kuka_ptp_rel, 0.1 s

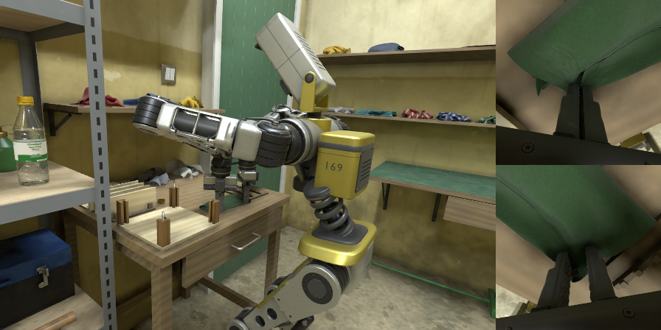R joints 101 22 -114 123 -91 67 48, 308 -51 813, 0 0 -100, 77 -64 0, 18. L joints 103 30 -117 126 -93 68 44, 312 94 814, 0 1 -100, -76 -65 0, 2. Torso joints 332. Base. Camera -298 791 1182, 57 -79 -22, -80 -59 6

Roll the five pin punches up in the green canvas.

R: PTP_REL {A1 0.00, A2 0.09, A3 0.01, A4 0.12, A5 -0.05, A6 -0.04, A7 0.03}
R: GRIP(13.0)
L: GRIP(0.0)
